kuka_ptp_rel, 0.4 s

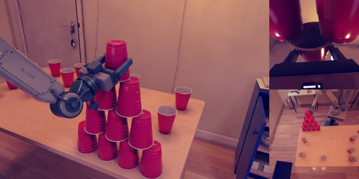R joints 84 38 39 112 -69 -75 24, 544 -337 413, 92 18 35, -20 98 0, 85. Torso joints 485. Base. Camera 133 -866 620, 62 66 -43, 74 -67 3

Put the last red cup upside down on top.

PTP_REL {A1 3.97, A2 -3.71, A3 -0.38, A4 2.17, A5 -1.74, A6 -2.54, A7 3.33}
